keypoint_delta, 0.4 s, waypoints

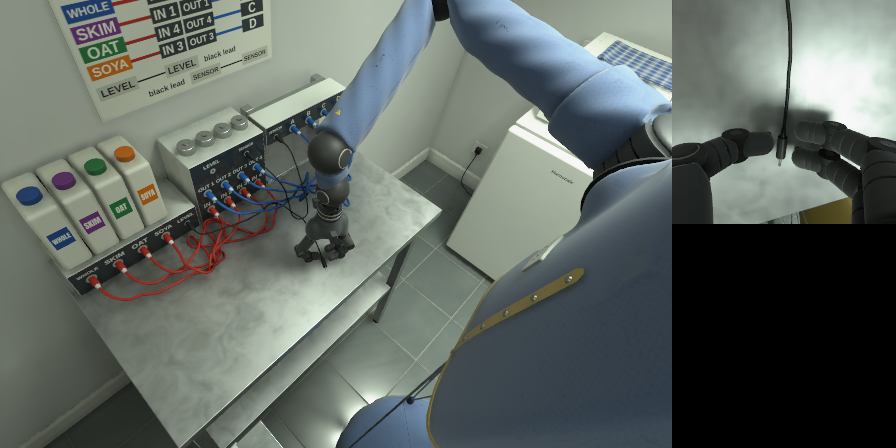R 52 881 602, -1 100 -1, 94 1 35, 18, tips 0 -22 159, 15 19 160, -15 19 160. Base. Camera 898, 8 77 63, 100 -10 0

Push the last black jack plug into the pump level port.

R500516499499500501499500501t500500501i500500500m500500500 B500500500
